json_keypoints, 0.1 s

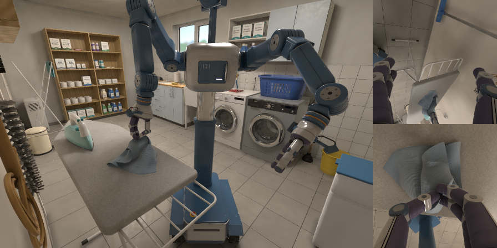R 483 -342 994, 1 -20 -98, -45 -88 18, 0, tips 0 -1 141, 12 10 147, -12 12 147. L 730 128 1012, 21 -57 -79, 75 -43 50, 126, tips 0 75 145, 12 -74 147, -12 -74 147. Camera 1152 -136 1296, -94 -1 -34, -1 100 0
{"right": {"points": [481.1, -318.0, 1111.3, 487.2, -333.6, 992.1, 478.2, -351.1, 995.6], "thumb": [0.0, -1.1, 141.3], "index": [11.5, 9.9, 146.9], "middle": [-11.5, 11.6, 147.2]}, "left": {"points": [705.2, 197.0, 1106.9, 784.5, 96.8, 1048.6, 675.1, 159.6, 974.9], "thumb": [0.0, 75.1, 145.4], "index": [11.5, -74.1, 146.5], "middle": [-11.5, -74.1, 146.5]}}

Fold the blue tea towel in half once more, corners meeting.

{"right": {"points": [493.8, -312.8, 1108.4, 498.7, -328.3, 989.1, 492.8, -347.0, 993.0], "thumb": [0.0, 0.0, 140.7], "index": [11.5, 9.7, 146.9], "middle": [-11.5, 9.9, 146.7]}, "left": {"points": [705.2, 197.0, 1106.8, 784.4, 96.6, 1048.5, 675.0, 159.4, 974.9]}}
